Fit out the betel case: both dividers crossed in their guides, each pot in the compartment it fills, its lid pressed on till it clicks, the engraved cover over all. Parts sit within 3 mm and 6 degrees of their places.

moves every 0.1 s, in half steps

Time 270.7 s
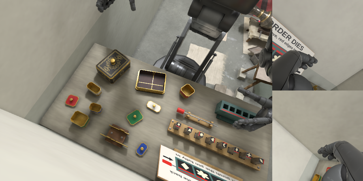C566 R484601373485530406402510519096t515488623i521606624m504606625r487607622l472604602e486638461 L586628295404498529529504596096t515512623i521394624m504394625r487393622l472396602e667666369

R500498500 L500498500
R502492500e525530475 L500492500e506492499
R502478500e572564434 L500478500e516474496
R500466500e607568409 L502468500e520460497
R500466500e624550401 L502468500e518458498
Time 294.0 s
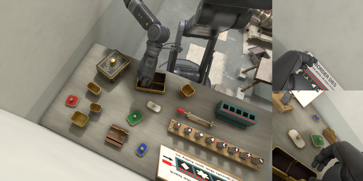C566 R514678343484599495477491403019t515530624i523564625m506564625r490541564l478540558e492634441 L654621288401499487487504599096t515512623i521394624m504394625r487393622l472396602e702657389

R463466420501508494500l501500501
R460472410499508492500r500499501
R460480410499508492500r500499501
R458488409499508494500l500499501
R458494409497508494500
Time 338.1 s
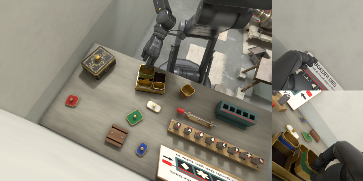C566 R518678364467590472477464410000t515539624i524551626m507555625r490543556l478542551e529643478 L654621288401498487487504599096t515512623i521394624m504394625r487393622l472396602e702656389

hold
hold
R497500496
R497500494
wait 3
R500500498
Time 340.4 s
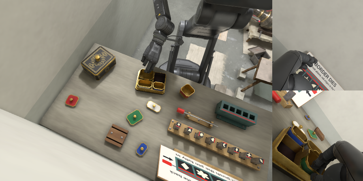C566 R518686363467590472478464409000t515539624i524552626m507555625r490543556l478542551e533646477 L654621288401498487487504599096t515512623i521394624m504394625r487393622l472396602e702656389

R500512498
R500498498
hold
R497498496
hold
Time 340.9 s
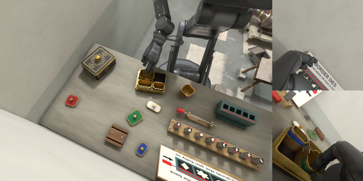C566 R518686363467590472478464409000t515539624i524552626m507555625r490543556l478542551e533646477 L654621288401499487487504599096t515512623i521394624m504394625r487393622l472396602e702656389

hold
hold
Rt502508497i499495498m499496498
Rt500502500i500499500m500499500
Rt500499500i500501500m500501500
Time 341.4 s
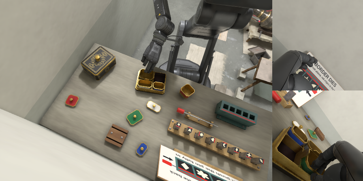C566 R518686363467590472478464409000t515539624i525552626m506555625r490543556l478542551e533646477 L654621288401498487487504599096t515512623i521394624m504394625r487393622l472396602e702656389

Rt500499500i499501500m500501500
R498502498t500498500i500502500m500502500
Rt500498500i500503500m500503500
Rt500495500i500507500m500505500r500499502l500499501
R500500498t500493500i499507500m500503500r500498504l500499503
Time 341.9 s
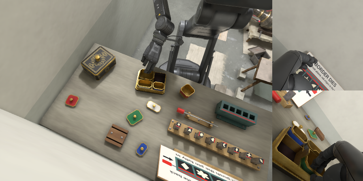C566 R518686363467590472478464409007t515536624i524556626m506559625r490543556l478542551e533646477 L654621288401498487487504599096t515512623i521394624m504394625r487393622l472396602e702656389

Rt501493500r500497505l501498506
Rt500498500i500502499r500499506l500500504
R500494498t500501500l500500502
R503478496500496500500r500500504l500500502
R511464492502492500500t500500501i500502500m500502500r500500502
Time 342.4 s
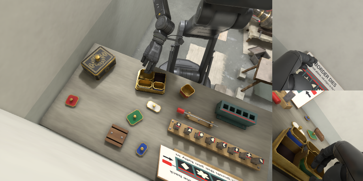C566 R518685363467590472478464409015t515531624i524561625m506561625r490541563l478540556e531645477 L654621288401498487487504599096t515512623i521394624m504394625r487393622l472396602e702656389

R530462484504482501500r500500502
R547466476504470501500l500500502
R553472471504464499500
R555480471504464499500t500500499
R562486468504464499500l501499501
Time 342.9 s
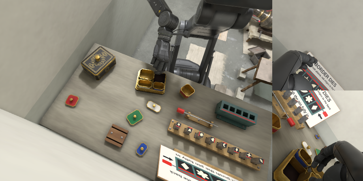C566 R531676357475591467504467406017t515531625i524563625m506563625r490541566l478540559e516642470 L654621288401499487487504599096t515512623i521394624m504394625r487393622l472396602e702656389

R566490465504464499500
R570496463504464499500
R570500463504464499500
R566502465504462499500
R560504468504464499500
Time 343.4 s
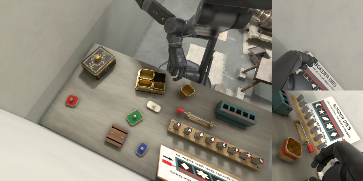C566 R548675348485592464533470410017t515531624i524563625m506563625r490541566l479539560e505644451 L654621288401499487487504599096t515512623i521394624m504394625r487393622l472396602e702656389

R558508468502466500500
R555512471502470502500
R536518479502478500500
R519520487502486498500
R507512495
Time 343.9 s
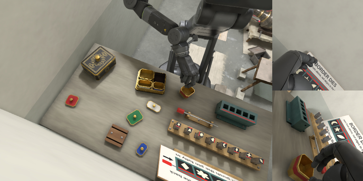C566 R562680341494593464556473422017t515531624i524563625m506563625r490541566l479539560e501645438 L654621288401499487487504599096t515512623i521394624m504394625r487393622l472396602e702656389

R502502500500498500500
R500500500
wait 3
R500498500
hold
hold
R500502500
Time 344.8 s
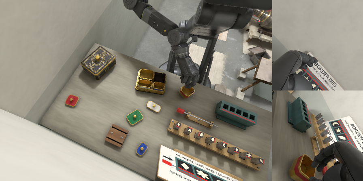C566 R562680341494593463557473422017t515531624i524563625m506563625r490541566l479539560e502645438 L654621288401499487487504599096t515512623i521394624m504394625r487393622l472396602e702656389

R500516500
R502530500
R502534500
R500528500
R500514500
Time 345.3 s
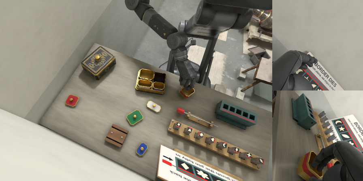C566 R563687341494593463557473422017t515531624i524563625m506563625r490541566l479539560e504647439 L654621288401499487487504599096t515512623i521394624m504394625r487393622l472396602e702656389

R498504500
hold
Rt500502500i500498500m500497500
Rt500504500i500496500m500495500
Ri500496500m500495500
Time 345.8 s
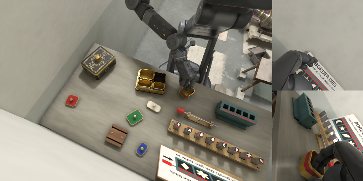C566 R562687341494593463557473422015t515532624i524562625m506561625r490541566l479539560e504647439 L654621288401499487487504599096t515512623i521394624m504394625r487393622l472396602e702656389

Rt500503500i500496500m500495500
Rt500503500i500496500m500495500
Rt500503500i500495500m500494499
Rt500503500i500495500m500500499
Rt500504500i500495500m500502500
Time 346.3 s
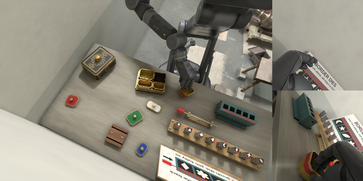C566 R562687341494593463557473422002t515537624i524554625m507554625r490541566l479539560e504647439 L654621288401498487487504599096t515512623i521394624m504394625r487393622l472396602e702656389

Rt500502499i499500499m500498499
Rt501505498i499498499m499495499r500500498l500500498
Rt501509497i498496498m499493498r500500497
Rt501510497l501500497
R500498500i499496498r500500497
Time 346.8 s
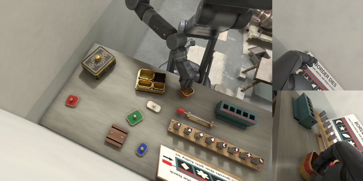C566 R562687341494593463557473422000t515538624i523553625m506553625r490541563l479539557e504647439 L654621288401498487487504599096t515512623i521394624m504394625r487393622l472396602e702656389

R500488500i499495498m500495498r500500497l501501497
R500478498
R500470498r500500497l500500498
R500466500m500494497l500500498
R500468500r500501497l500500498
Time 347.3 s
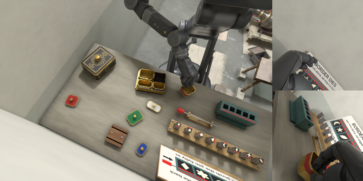C566 R562682341494593463557473422000t515538624i523553625m506553626r490540559l479540554e502646438 L654621288401499487487504599096t515512623i521394624m504394625r487393622l472396602e702656389

R500478500
R500488498i500496499m499494497l500501498
R500494498t500510497r499501498
hold
hold
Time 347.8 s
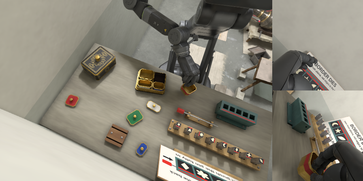C566 R562679341494593464557473422000t515539624i524553625m507553625r490542556l478541551e501645437 L654621288401499487487504599096t515512623i521394624m504394625r487393622l472396602e702656389

R487486490500510500500
R471474478498520498500
R460466475498528498500
R451468482498532500500
R446476501498534500500
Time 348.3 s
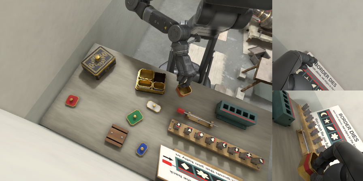C566 R554672337488593464541472413000t515539624i524553625m506553625r490542556l478541551e504648437 L654621288401499487487504599096t515512623i521394624m504394625r487393622l472396602e702656389

R442486522498536502500e514502543
R447496541496536503500
R454500552496536503500
R462502563498536500500
R469506571498536502500
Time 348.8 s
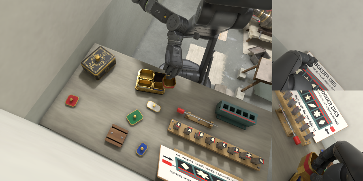C566 R540671348476592468510470405000t515539624i524553625m506553625r490542556l478541551e511648454 L654621288401499487487504599096t515512623i521394624m504394625r487393622l472396602e702656389

R475514568498532502500
R481520557498526502500
R488528534500516502500
R495532511
R500520498
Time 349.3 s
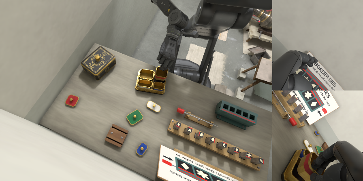C566 R535677361469591472492469405000t515539624i524553625m506553625r490542556l478541551e523646470 L654621288401498487487504599096t515512623i521394624m504394625r487393622l472396602e702656389

hold
R500500498
hold
hold
R498502498
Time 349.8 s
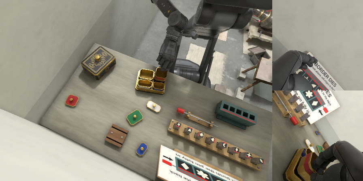C566 R535678361469591473492469405000t515539624i524553625m506553625r490542556l478541551e524646470 L654621288401498487487504599096t515512623i521394624m504394625r487393622l472396602e702656389

R495506495498500498500
R495510495
R498510498e494498501
R500510498e494498501
R500510498e500500502
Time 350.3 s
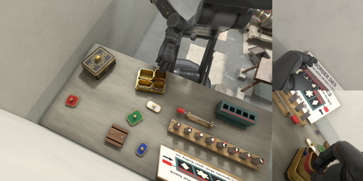C566 R535681360470591472492468406000t515539624i524553625m506553625r490542556l478541551e523646470 L654621288401498487487504599096t515512623i521394624m504394625r487393622l472396602e702656389

R500510498e504500503
R500512500e504500503
R500510498e504502503
R500510498
R498510498
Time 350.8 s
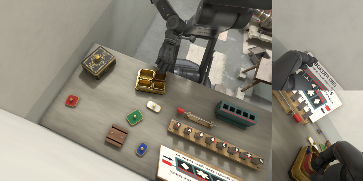C566 R535684360470591472492468406000t515539624i524553625m506553625r490542556l478541551e524646471 L654621288401498487487504599096t515512623i521394624m504394625r487393622l472396602e702656389

R498510500
R500510498
R500510498t500509497m499493496r500501500l500501500
R500510498
R500510498
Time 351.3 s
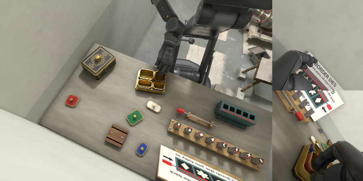C566 R535687360470591471492468406000t515539624i524553625m506552625r490542556l478542551e526647471 L654621288401498487487504599096t515512623i521394624m504394625r487393622l472396602e702656389

R500514500
R498498498
hold
hold
hold
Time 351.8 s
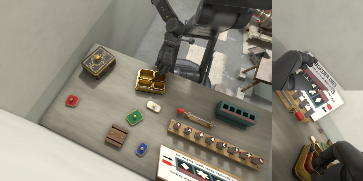C566 R535687360470591472492468406000t514539624i524553626m506553625r490543556l478542551e525647471 L654621288401499487487504599096t515512623i521394624m504394625r487393622l472396602e702656389

R500500500
hold
Rt501505498i499496498m500494497
Rt500502499i500499499m500498499
Rt500499500i500501500m500501500
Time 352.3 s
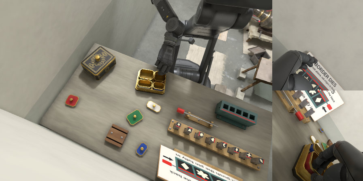C566 R535687360470591472492468406000t514539624i524553625m506553625r490543556l478542551e526647471 L654621288401498487487504599096t515512623i521394624m504394625r487393622l472396602e702656389

Rt500499500i500502500m500502500
Rt500498500i500502500m500502500
Rt500498500i500503500m500502500
Rt500495500i500506500m500506500r500499502l500499501
Rt501495500l501498503
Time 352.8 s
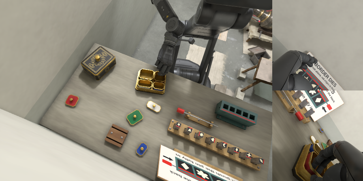C566 R535687360470591472492468406007t514535624i524557625m506557626r490542557l478542551e526647471 L654621288401498487487504599096t515512623i521394624m504394625r487393622l472396602e702656389

Rt501498501r500498506l501498506
Rr500499504l500500504
R500496498l500500503
R500480498r500500502l500500502
R498464498
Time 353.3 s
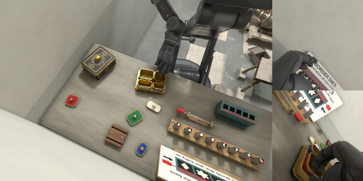C566 R535684360470591472492468406013t515533625i524561625m506561626r490541563l478540557e525647471 L654621288401498487487504599096t515512623i521394624m504394625r487393622l472396602e702656389

R498448498t500499500r500500502l500500502
R500442498r500500502
R500454498r500500502l501500501
R497476496r500500502
R499492496l501499501
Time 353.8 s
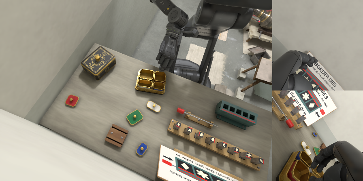C566 R535673360470591472492468406014t515532625i524561625m506561626r490541566l479540559e521646469 L654621288401498487487504599096t515512623i521394624m504394625r487393622l472396602e702656389

R500498498
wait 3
Rt500495501i499508502m499496497
Rt500481502i499523503m499485483
Rt500466501i496534501m499482466
Rt501462498i494534497m499487460
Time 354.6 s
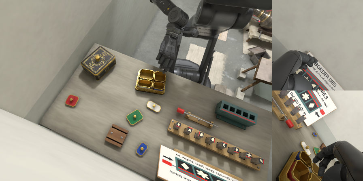C566 R535673360470591472492468406035t514515627i523583628m505546607r490540566l479539560e522646469 L654621288401498487487504599096t515512623i521394624m504394625r487393622l472396602e702656389

Rt500473496i494523496m501499471
Rt500486497i494511497m501501483
Rm501501493
Rm500500496
Ri500501500
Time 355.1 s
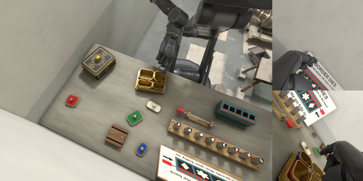C566 R535673360470591472492468406072t515488623i515605624m506544575r490540566l479539560e522646469 L654621288401498487487504599096t515512623i521394624m504394625r487393622l472396602e702656389

hold
hold
R494498483501510492500t500507502i500492502
R490494467502520484500t500513502i500488502
R489494459504526481500t500516501i500488501e522546441
R489494459503528479500t500512500i500488500e528546434
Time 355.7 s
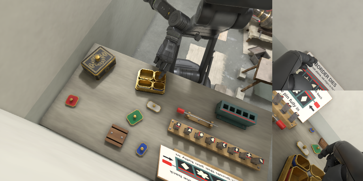C566 R533672354476594477474471408052t515502625i515593625m506544574r490540566l479539560e525653461 L654621288401499487487504599096t515512623i521394624m504394625r487393622l472396602e702656389

R491494461503528479500t500509500i500489500e532542435
R489494461501528480500t500511500i500488500
R488494457497528480500t500513500i500488500
R488496455495528480500i500488500
R488498453495528480500t500509500i500488500
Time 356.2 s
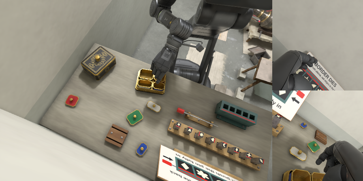C566 R531671342490598480445478419027t515518625i515574626m506544574r490540566l479539560e535662444 L654621288401499487487504599096t515512623i521394624m504394625r487393622l472396602e702656389

R486498453495528478500t500508500i500495500
R486500453493528479500t500508500i500495500
R486502455493530481500t500502499i500494499r500500499l500500499e515508446
R487506459495528480500t500501500i499497500r500499500e494502452
R487508463493528481500t500502500i500498500e489498459
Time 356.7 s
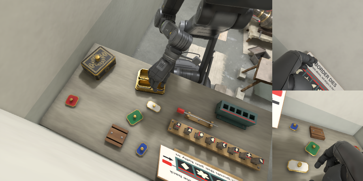C566 R528672330504597476422488438016t515524624i515567625m506544574r490540566l479539559e540666428 L654621288401498487487504599096t515512623i521394624m504394625r487393622l472396602e702656389

R487512465490528483500t500507499i500496499m500500499r500500499e492498469
R490516467488528485500t500501500i500499500m500500501r500501500e495498478
R490518469486528486500t500499500i500501500m500500501l500500501e496498482
R490522471486528484500t500498500m500500501r500500501e496498486
R490528469486528484500e496498484
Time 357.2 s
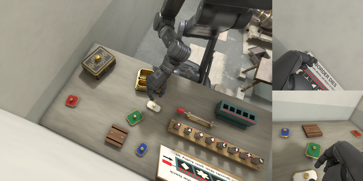C566 R526677322510593464409494460014t515527624i516566625m506544574r490540566l479539560e539665422 L654621288401498487487504599096t515512623i521394624m504394625r487393622l472396602e702656389

R492532471488526485500e496498484
R493530481491520489500e497498492
R497524490493512495500e496500501
R498514498e496500503
R498504500500502498500e498500502
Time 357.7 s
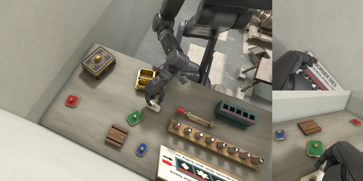C566 R524684317511589456403499475014t515527624i516567625m506544574r490540566l478539560e538665420 L654621288401498487487504599096t515512623i521394624m504394625r487393622l472396602e702657389

hold
R500498500500500500500
R500502500
R500516500
R500532500
